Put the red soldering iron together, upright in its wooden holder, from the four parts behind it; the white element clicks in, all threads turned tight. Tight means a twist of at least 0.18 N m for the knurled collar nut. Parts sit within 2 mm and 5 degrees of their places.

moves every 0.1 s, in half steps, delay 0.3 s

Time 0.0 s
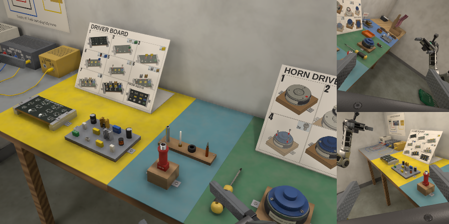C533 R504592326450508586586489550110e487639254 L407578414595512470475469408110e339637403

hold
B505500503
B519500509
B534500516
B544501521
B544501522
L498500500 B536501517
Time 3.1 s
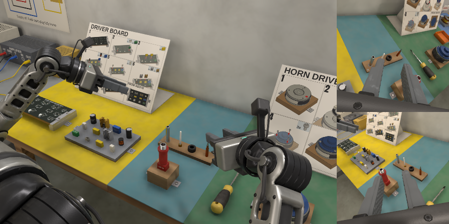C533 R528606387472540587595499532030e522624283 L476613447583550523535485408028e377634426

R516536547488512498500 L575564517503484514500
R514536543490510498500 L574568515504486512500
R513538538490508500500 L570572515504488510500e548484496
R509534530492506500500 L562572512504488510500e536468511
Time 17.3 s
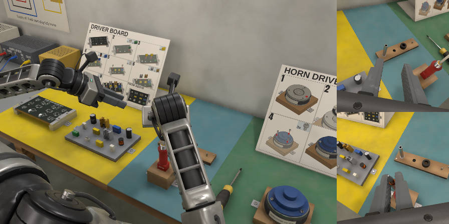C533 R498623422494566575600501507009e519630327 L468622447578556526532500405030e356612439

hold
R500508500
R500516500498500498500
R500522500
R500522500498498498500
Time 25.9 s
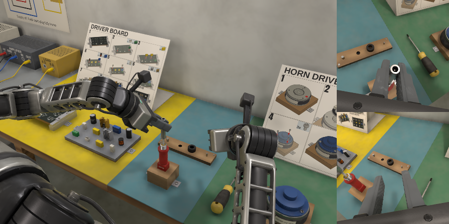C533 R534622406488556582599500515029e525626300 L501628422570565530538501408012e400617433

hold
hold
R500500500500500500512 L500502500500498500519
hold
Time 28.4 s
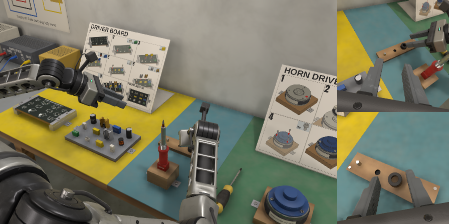C533 R522660447494569572600499509041e511632338 L468622447578556527532500405031e356612439

R502510504
R502522508
R497532514
R497538516
R499532514
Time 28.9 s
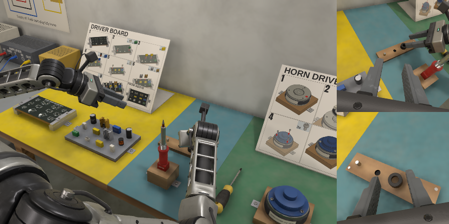C533 R522661448495569572600499508041e511633338 L468622447578556527532500405031e356612439

R500520510
R500510504
hold
hold
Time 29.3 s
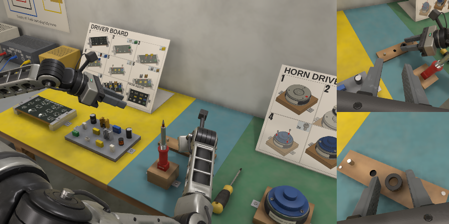C533 R521669451494569572600499509041e508633341 L468622447578556527532500405031e356612439

hold
R500500500498500500460
hold
hold
hold
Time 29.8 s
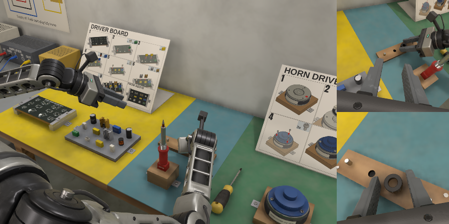C533 R521669451494569572600499508041e508633342 L468622447578556527532500405031e356612439

R500490500
R500476500
R496452494e506498494
R491426486
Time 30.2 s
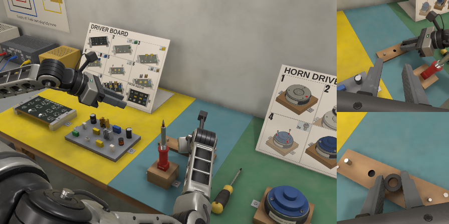C533 R521669451494570571600499508026e508633342 L468622447578556527532500405031e356612439

R485408481
R483400481
R483400479500500502500
R483398479
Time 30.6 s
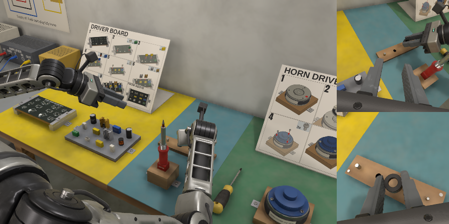C533 R520656449495570572600499508026e511631340 L468622447578556527532500405031e356612439

R483398479
R483398479e515470515
R475406469e512476510
R462420455
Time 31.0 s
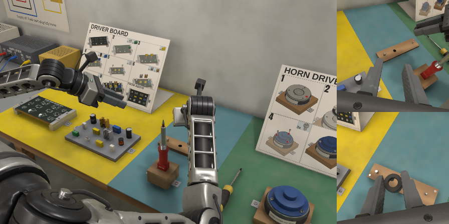C533 R516634445494569572600500508026e516625340 L468622447578556527532500405031e356612439

R450444440500500500500
R441472430
R444500432500500500500
R456522446
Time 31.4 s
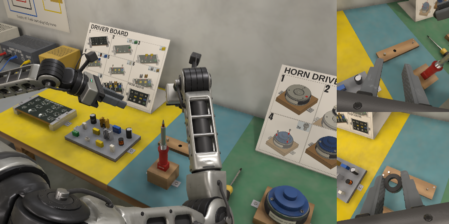C533 R509615436495569572600500508026e519622340 L468622447578556527532500405031e356612439

R471538467
R486546488
R498544498e487526480
R502538500
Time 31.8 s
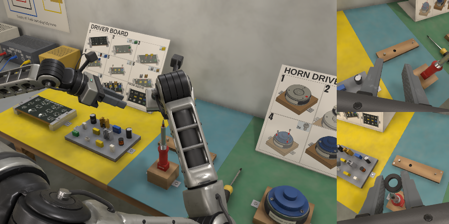C533 R499615423495569572600499508026e519627332 L468622447578556527532500405031e356612439

R500526500
R500512500
hold
hold
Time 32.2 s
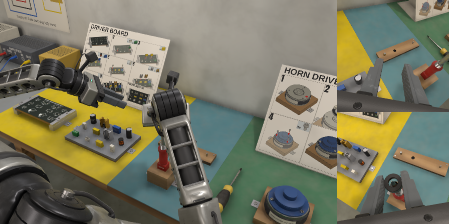C533 R498624422495569572600500508026e517631328 L468622447578556527532500405031e356612439

R500502500
hold
R500502500
hold
hold
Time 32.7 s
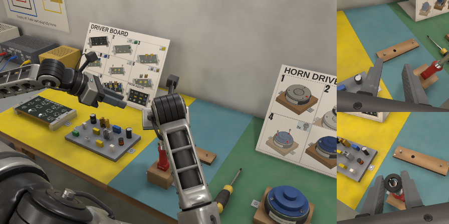C533 R498625422495569572600499508026e517632328 L468622447578556527532500405031e356612439

hold
R500508500
R500516500
R500512500
hold
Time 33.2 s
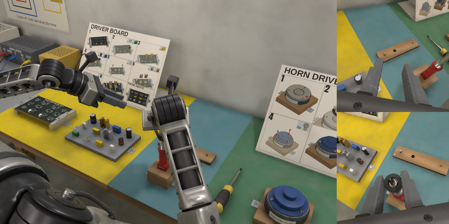C533 R498626422495569572600499508026e517632328 L468622447578556527532500405031e356612439

hold
R500504500
R500500500 L500500500
R500496500
R500492500
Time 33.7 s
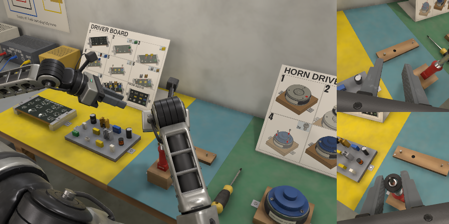C533 R498627422495569573600499508026e517632327 L468622447578556527532500405031e356612439

hold
hold
hold
R500508500
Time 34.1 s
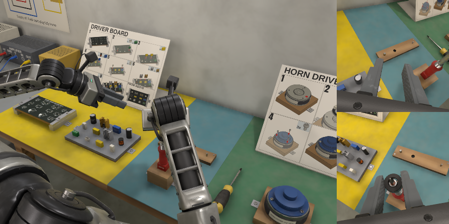C533 R498626422495569572600499508026e517632328 L468622447578556527532500405031e356612439

R500514500
R500512500
hold
hold
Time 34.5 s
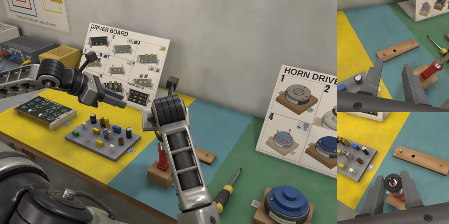C533 R498627422495569572600500508026e517632327 L468622447578556527532500405031e356612439

hold
R500512500
R500526500
R500538500
R500542500
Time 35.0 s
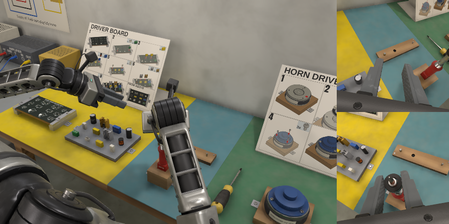C533 R498628422495569572600499508026e516633326 L468622447578556527532500405031e356612439

R500538500498500500500
R500530500
R500522500
R500514500
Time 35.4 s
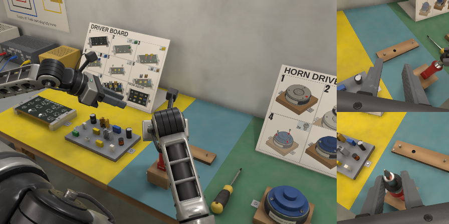C533 R498635422495569572600500508026e515635323 L468622447578556527532500405031e356612439

R500512498
hold
R500512500
hold
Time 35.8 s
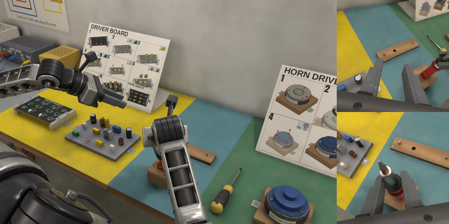C533 R498639422495569572600499508026e514637321 L468622447578556527532500405031e356612439

hold
R500508500
R500504500
R500498500
R500494500
hold
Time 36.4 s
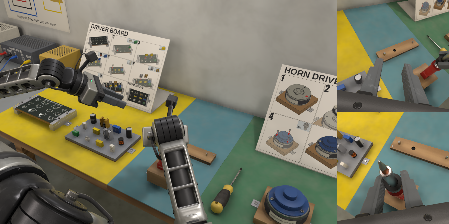C533 R498639422495569572600499508026e514637322 L468622447578556527532500405031e356612439

hold
hold
hold
R498500500502500500500
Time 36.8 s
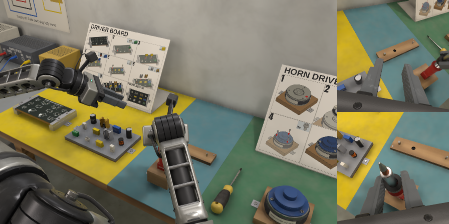C533 R498638422495570571600500508026e515636322 L468622447578556527532500405031e356612439

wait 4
R502502500
hold
hold
hold
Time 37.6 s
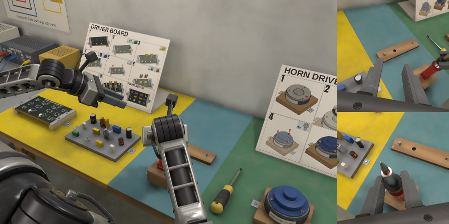C533 R498638422495569572600499508026e514636322 L468622447578556527532500405031e356612439

R500508500
R500514500
R500512500
hold
hold
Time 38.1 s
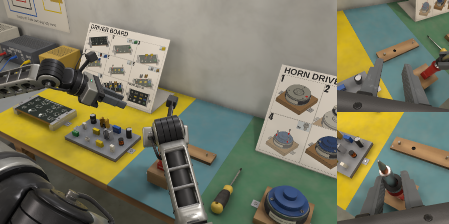C533 R498640422495569572600500508026e514637321 L468622447578556527532500405031e356612439

R500500500500500500512
hold
hold
hold
R500500500492496500500
